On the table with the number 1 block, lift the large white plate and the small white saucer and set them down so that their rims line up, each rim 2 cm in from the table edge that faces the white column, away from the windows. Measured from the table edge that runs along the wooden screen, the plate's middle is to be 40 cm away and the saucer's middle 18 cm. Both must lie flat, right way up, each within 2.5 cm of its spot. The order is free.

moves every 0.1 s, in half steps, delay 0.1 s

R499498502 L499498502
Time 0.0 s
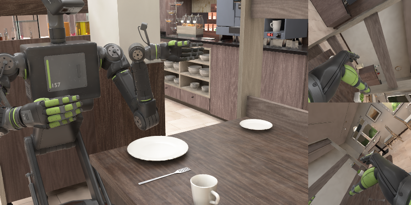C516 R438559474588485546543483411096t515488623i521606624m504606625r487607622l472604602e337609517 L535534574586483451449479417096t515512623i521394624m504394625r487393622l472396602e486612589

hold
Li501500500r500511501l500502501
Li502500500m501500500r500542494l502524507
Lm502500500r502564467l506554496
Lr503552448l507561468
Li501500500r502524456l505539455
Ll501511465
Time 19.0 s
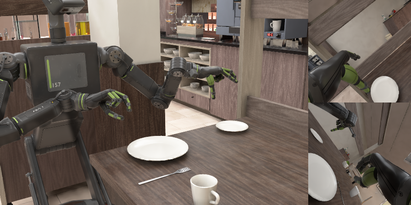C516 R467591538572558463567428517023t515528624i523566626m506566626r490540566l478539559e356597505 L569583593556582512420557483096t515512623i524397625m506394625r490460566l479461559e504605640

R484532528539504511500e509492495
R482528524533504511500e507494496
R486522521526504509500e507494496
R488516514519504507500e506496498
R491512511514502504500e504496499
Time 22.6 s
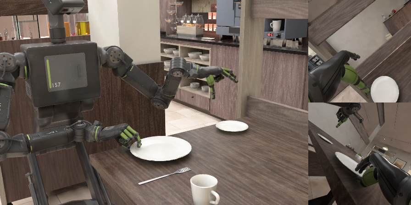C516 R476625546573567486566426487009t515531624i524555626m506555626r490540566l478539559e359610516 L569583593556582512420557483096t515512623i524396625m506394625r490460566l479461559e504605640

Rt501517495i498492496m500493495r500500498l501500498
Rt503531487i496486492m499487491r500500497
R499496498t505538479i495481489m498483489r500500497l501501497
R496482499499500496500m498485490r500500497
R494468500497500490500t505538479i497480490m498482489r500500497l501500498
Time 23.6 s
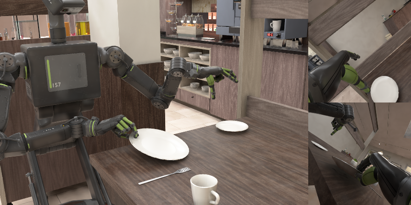C516 R475613546581556484555417489000t516538622i523551625m506550624r490540559l479540554e356610516 L569583593556582512420557483096t515512623i524396625m506394625r490460566l479461559e504605640

R488440502496500480500t504534481i495477488m498481487l500501498
R490448503497500482500e498500501
R490456503497500484500m498479485r499501499l500501499
R494472500498500488500
hold
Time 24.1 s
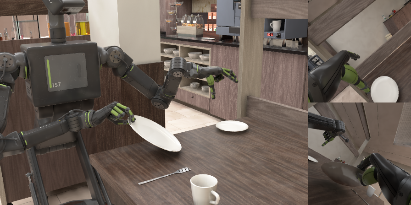C516 R473599546589542482542409492000t515539622i523551625m506551625r490541557l478541551e354610517 L569583593556582512420557483096t515512623i524396625m506394625r490460566l479461559e504605640

R498496501m498478484r500501499
hold
hold
hold
R517496507499496498500
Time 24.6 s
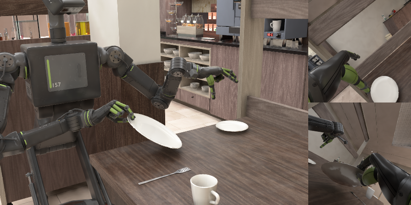C516 R473598546590541482540409492000t515539622i523551625m506551625r490542556l478542551e354611517 L569583593556582512420557483096t515512623i524396625m506394625r490460566l479461559e504605640

R538496514499490496500
R556496518499488496500e554494500
R567498521499486498500t506533482m498478483r500501500
R579498526499482498500
R586498528501480498500
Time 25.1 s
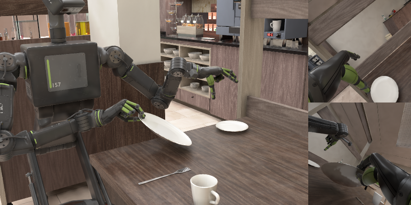C516 R484598550591540489540409496000t515539622i523551625m506551625r490543556l478542551e365609517 L569583593556582512420557483096t515512623i524396625m506394625r490460566l479461559e504605640

R584502529500480500500e575490519
R575506527501482502500e569486519
R559516522499486504500e555490521
R544524514500490506500e541494519
R530534510499494511500t506533483m498477483e529494514
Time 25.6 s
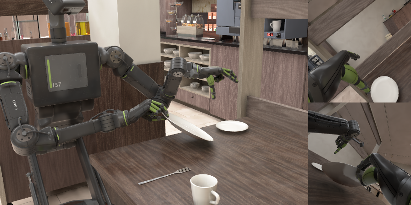C516 R506601557590543505543410503000t515539622i523551625m506551625r490543556l478542551e383607522 L569583593556582512420557483096t515512623i524396625m506394625r490460566l479461559e504605640

R521538506500498513500
R514542504500500513500
R509546501498500515500
R506548500499500517500
R506546500498500515500t505535481i495480488
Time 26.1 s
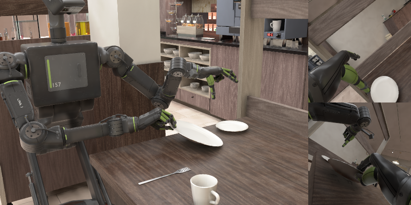C516 R512613559584554507553416504000t515537623i522550625m506549624r490543556l478542551e389605524 L569583593556582512420557483096t515512623i524396625m506394625r490460566l479461559e504605640

R507544502498500515500e521480494
R504536501498500513500t505537480i495481490m498481486e522478491
R504526499499500509500e515484495
R502518499500500506500t505538479i495483490m498482486e511490501
R500508500499500504500e508492500
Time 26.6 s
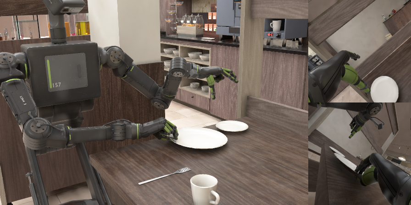C516 R514624559577563506563423506000t516535624i523548624m506548623r490543556l478542551e392602523 L569583593556582512420557483096t515512623i524396625m506394625r490460566l479461559e504605640

R500502500e506496500
Re506496498
Re504496499
Rt505539478i495484492m498482487e504496499
Re504496501
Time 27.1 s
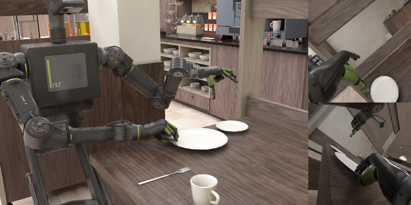C516 R514625559576564506564423506000t516535624i523548624m506548623r490543556l478542551e393601523 L569583593556582512420557483096t515512623i524396625m506394625r490460566l479461559e504605640

R498498501500500500500t503531486i496488494m498486491
R498494501501500502500t501511497i498496498m499495497
R500492500501500504500t500499500i499501500m500501500
R500490500501500504500t499498499i497503499m500504500
R498492501t499496499i500505500m501506500e505494496
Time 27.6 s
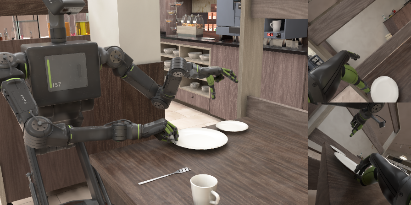C516 R514625559576565507565424505002t517532624i524549624m506548623r490543556l478542551e393600522 L569583593556582512420557483096t515512623i524396625m506394625r490460566l479461559e504605640

R494492500t499486500i500522501m501521502r500498503l501498502e498502499
R487492500t499473499i501527502m500531502r500499503l501497503e493504496
R477490499t499461498i502539501m500534503r500498507l500499504e486500488
R468492497t500457495i500538499m499535502r500500504l500499503e481494481
R465488494499500504500t500457492m500527500r500500504e482480470
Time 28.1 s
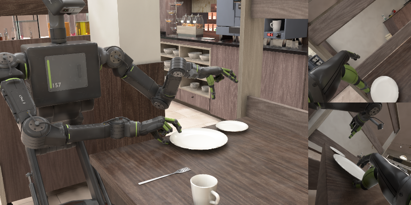C516 R511621559576565507565424505058t516512625i525586626m506584626r490541561l478540555e392600520 L569583593556582512420557483096t515512623i524396625m506394625r490460566l479461559e504605640

R467482495499500509500t501460489r500500502l500500502e493462463
R475462495498500515500t500465487r500500502e514424452
R484438496498500521500t500473487r500500502l501500502e532384448
R487410498498500521500t499497498l501500502e536360453
R482402501498500520500t499514507r500499501e527356465
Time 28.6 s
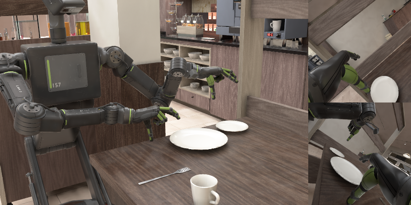C516 R505610558567574506573432506096t516469613i524605624m506606625r490541565l479539558e393583509 L569583593556582512420557483096t515512623i524396625m506394625r490460566l479461559e504605640

R477410501496500516500t499518509r500499501l500500502
R477422501498500513500t500513506
R479436500500500508500t500507503
R484450501500500506500
R492472500
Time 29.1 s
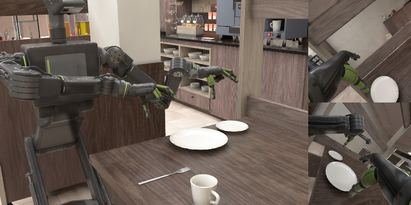C516 R499590558558581505581442506096t515487623i524605624m506606625r490540566l479539560e396554503 L569583593556582512420557483096t515512623i524396625m506394625r490460566l479461559e504605640

hold
R498498501
hold
hold
hold
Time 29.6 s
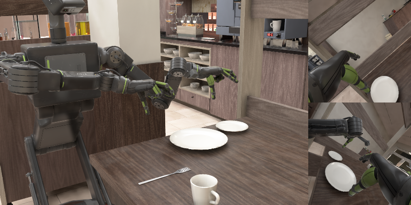C516 R499588558557582505582443507096t515488623i524605624m506606625r490540566l479539560e395550503 L569583593556582512420557483096t515512623i524396625m506394625r490460566l479461559e504605640

hold
hold
hold
hold
hold
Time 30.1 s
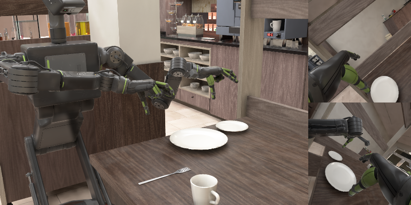C516 R499588558557582505582443507096t515488623i524605624m506606625r490540566l479539560e395550503 L569583593556582512420557483096t515512623i524396625m506394625r490460566l479461559e504605640

done
